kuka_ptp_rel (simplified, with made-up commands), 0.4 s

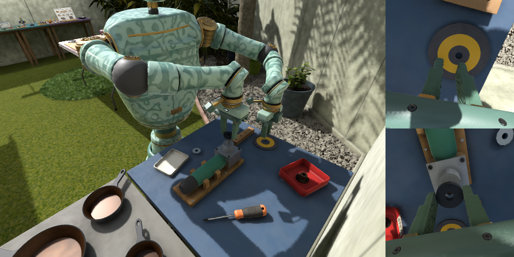R joints 99 4 -102 87 121 -94 14, 440 39 148, 0 0 -100, -99 -11 0, 37. L joints 68 48 -77 102 102 -103 91, 462 240 61, 0 0 -100, -10 99 0, 20. Torso joints 348. Base. Camera 832 -388 585, -67 46 -58, 60 80 -5

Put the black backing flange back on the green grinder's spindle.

R: PTP_REL {A1 -2.44, A2 -0.30, A3 -0.83, A4 -0.86, A5 -2.83, A6 1.46, A7 -0.67}
R: GRIP(27.0)
